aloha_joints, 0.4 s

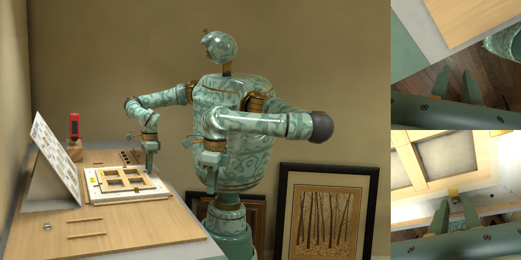R joints 77 38 -89 127 -143 107 65, 343 -120 941, 1 3 -100, -18 -98 -3, 24. L joints 102 84 -95 121 -125 111 -49, 365 398 1044, 0 0 -100, -77 -63 0, 24. Torso joints 364. Base. Camera 944 1241 1450, -50 -83 -22, -86 51 5
[1.777, 1.465, -1.656, 2.115, -2.174, 1.930, -0.859, 0.22, 1.341, 0.672, -1.562, 2.210, -2.493, 1.863, 1.130, 0.22, 0.364, 0.000, 0.000, 0.000]

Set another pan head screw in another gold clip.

[1.777, 1.465, -1.655, 2.116, -2.175, 1.930, -0.858, 0.22, 1.368, 0.851, -1.540, 2.330, -2.449, 1.863, 1.068, 0.23, 0.364, 0.000, 0.000, 0.000]
